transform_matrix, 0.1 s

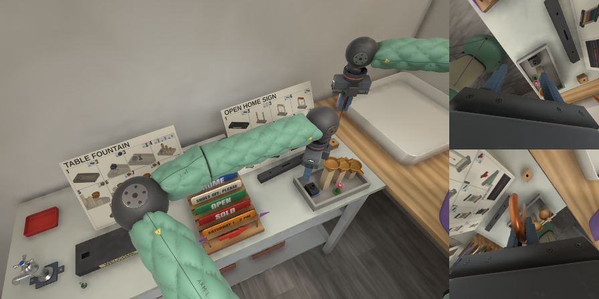R 694 -409 297, -2 1 -100, -63 -78 0, 9. L 584 -168 228, 0 -1 -100, 61 -79 1, 67. Camera 251 278 924, 60 -27 -75, -49 -87 -8
right matrix: 0.776 -0.631 -0.020 0.694 -0.631 -0.776 0.011 -0.409 -0.023 0.004 -1.000 0.297; gripper: 0.009
left matrix: 0.793 0.609 0.004 0.584 0.609 -0.793 -0.006 -0.168 -0.001 0.007 -1.000 0.228; gripper: 0.067

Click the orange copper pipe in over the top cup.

right matrix: 0.654 -0.756 -0.019 0.670 -0.756 -0.654 0.016 -0.369 -0.025 0.004 -1.000 0.308; gripper: 0.000
left matrix: 0.792 0.610 0.001 0.584 0.610 -0.792 -0.001 -0.110 0.000 0.001 -1.000 0.233
